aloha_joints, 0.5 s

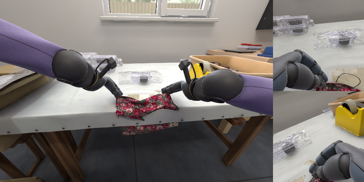R joints 46 39 -57 107 3 -58 133, 613 -163 796, 51 64 -57, 71 -69 -13, 0, tips 18 40 106, 26 41 107, 7 41 107. L joints 101 21 -121 92 30 -39 139, 616 30 792, 10 -55 -83, -97 -24 4, 0, tips 17 -37 106, 26 -41 107, 7 -41 107. Torso joints 247. Head -6 27. Camera 263 -9 989, 88 -9 -47, -10 -100 0
[1.762, 0.360, -2.118, 1.609, 0.531, -0.688, 2.427, 0.00, 0.017, -0.037, 0.106, 0.026, -0.041, 0.107, 0.007, -0.041, 0.107, 0.803, 0.681, -0.994, 1.860, 0.051, -1.010, 2.330, 0.00, 0.018, 0.040, 0.106, 0.026, 0.041, 0.107, 0.007, 0.041, 0.107, 0.247, -0.098, 0.480]

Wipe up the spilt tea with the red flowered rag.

[1.773, 0.295, -2.155, 1.508, 0.620, -0.671, 2.391, 0.00, 0.022, -0.074, 0.086, 0.026, -0.018, 0.091, 0.007, -0.027, 0.099, 0.836, 0.621, -0.990, 1.778, 0.069, -1.051, 2.316, 0.00, 0.022, 0.072, 0.086, 0.026, 0.019, 0.091, 0.007, 0.028, 0.099, 0.247, -0.098, 0.479]
